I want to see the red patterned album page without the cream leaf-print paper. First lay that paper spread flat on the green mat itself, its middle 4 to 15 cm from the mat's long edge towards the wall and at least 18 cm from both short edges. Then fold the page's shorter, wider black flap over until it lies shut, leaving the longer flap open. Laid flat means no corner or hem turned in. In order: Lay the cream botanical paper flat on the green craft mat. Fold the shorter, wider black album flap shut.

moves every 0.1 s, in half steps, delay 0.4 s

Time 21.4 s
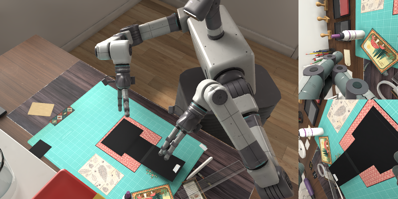C550 R491717422510572431485570570126t500425646i512574646m488574646e494721542 L530699366449565443543576548000t500476642i512483656m488484655e619711346

R493466543 Li500501500
R497478526 Li500501500m500501499
Lm500501499
R500498503 Li500501501m500501499
Lm500501499
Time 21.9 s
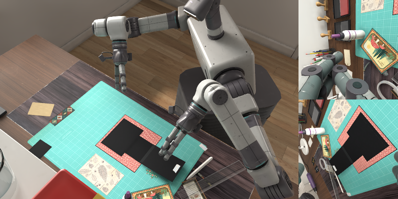C550 R487704439510572431485570570126t500425645i512574646m488574646e492718554 L530699365449565443543576548000t500476642i512484655m488483656e619711346

Lm500502500
Li500501500
Lm500502501
Lm500502501
Li500501499m500501500
Lm500501500
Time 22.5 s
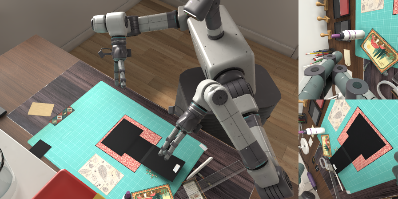C550 R486703441510572431485570570126t500425645i512574646m488574646e492717556 L530699365449565443543576548000t500476642i512483656m488484655e619711346

Li500501498m500500499
Li500501499m500501499
Li500501500
Lm500501499
Li500502501m500502499
Li500502501
Lt500494495i500502500m500502500
Lt500494496i500501500m500501501
Lt500493496i500501499
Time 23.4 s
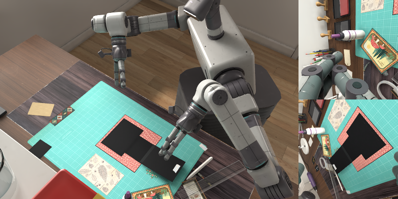C550 R486703441510572431485570570126t500425645i512574646m488574646e492717556 L530699365449565443543576548000t500476641i512484655m488484655e619711346

Lt500493495i500501499m500501501
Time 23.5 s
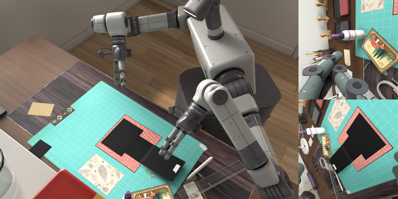C550 R486703441510572431485570570126t500425645i512574646m488574646e492717556 L530699365449565443543576548000t500476642i512483656m488484655e619711346

Lt500493495
Lt500495496i500501499m500501500
Lt500494496i500501499
Li500501500m500501499
Lt500493495
Li500501501m500501498
Lm500501498
Li500502501m500502499
Li500502500
Lt500494496i500502500
Li500501499m500501501
hold
Li500501499m500502501
Li500501498m500502501
done
